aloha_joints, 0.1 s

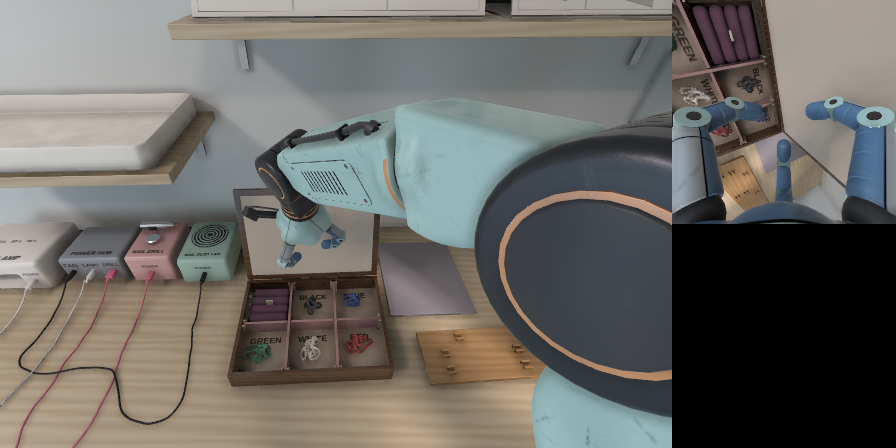R joints -25 14 91 -24 46 80, 540 189 968, 39 -5 -92, 68 -66 33, 52, tips 0 -34 135, 30 17 135, -30 17 135. Torso joints 146. Base. Head -8 39. Camera 68 198 1407, 76 -11 -64, -14 -99 0
[-0.442, 0.253, 1.586, -0.411, 0.811, 1.393, 0.37, 0.000, -0.034, 0.135, 0.030, 0.017, 0.135, -0.030, 0.017, 0.135, 0.146, 0.000, 0.000, 0.000, -0.138, 0.689]

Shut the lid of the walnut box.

[-0.465, 0.217, 1.572, -0.489, 0.828, 1.317, 0.37, 0.000, -0.035, 0.136, 0.029, 0.017, 0.135, -0.030, 0.017, 0.136, 0.146, 0.000, 0.000, 0.000, -0.138, 0.687]
